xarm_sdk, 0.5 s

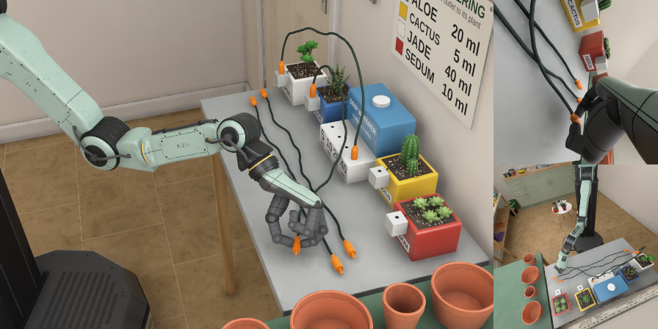R 772 -297 24, -2 -61 -79, 100 -3 0, 2, tips 22 40 128, 24 70 131, 8 52 77, -13 49 69. Camera 792 -1160 907, -10 79 -61, 99 9 -5
arm.set_servo_cartesian([772.4, -296.6, 23.8, -179.8, 37.8, 88.3])
arm.set_gripper_position(14)
arm.move_thumb(22.2, 40.3, 128.5)
arm.move_index(24.2, 70.2, 130.5)
arm.move_middle(8.3, 52.4, 76.9)
arm.move_ring(-13.3, 49.5, 69.4)

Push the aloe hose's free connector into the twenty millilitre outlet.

arm.set_servo_cartesian([767.4, -298.4, 32.0, -182.2, 35.9, 85.1])
arm.set_gripper_position(0)
arm.move_thumb(23.2, 49.3, 124.5)
arm.move_index(25.2, 61.2, 126.5)
arm.move_middle(8.3, 53.3, 75.8)
arm.move_ring(-13.3, 52.1, 67.1)
